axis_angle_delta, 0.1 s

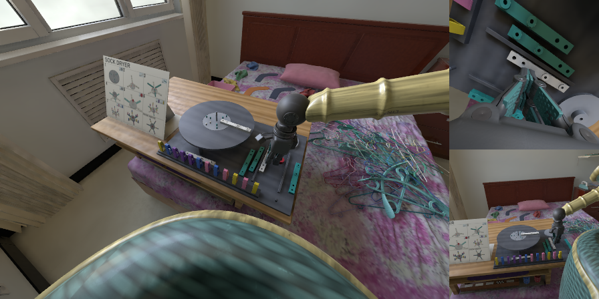R 514 -12 51, 0 0 -100, 98 18 0, 0. Camera 122 29 523, 60 25 -76, 38 -93 0

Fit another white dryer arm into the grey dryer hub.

position: 0.0 0.1 -1.1; rotation: 0.61 -0.52 -0.59 0.1
